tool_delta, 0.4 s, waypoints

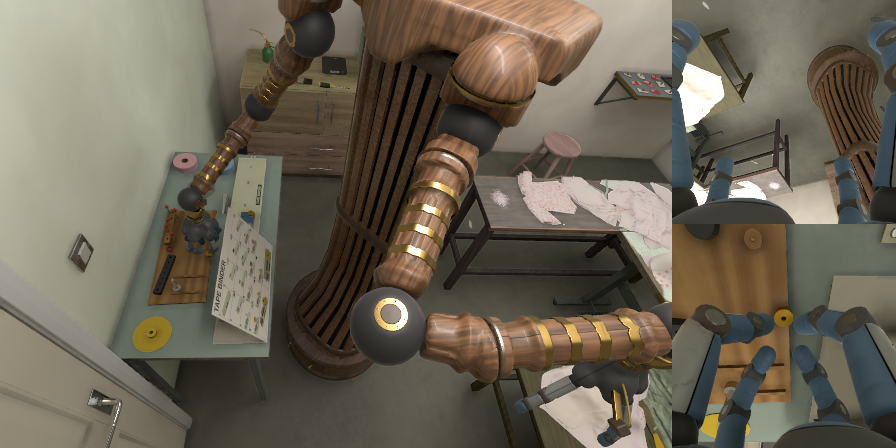R -398 1258 811, 0 100 0, 75 0 -66, 34, tips 0 -27 179, 27 0 179, 1 27 179, -27 0 179. L 536 737 192, 0 100 0, -91 0 -42, 195, tips 0 110 179, 110 0 179, 0 -110 179, -110 0 179. Base. Camera 1339, 8 79 60, 100 -10 0

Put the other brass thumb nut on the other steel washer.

R500500552500500500501t500501500i500500500m500500500r500500500 L500500500 B500500500
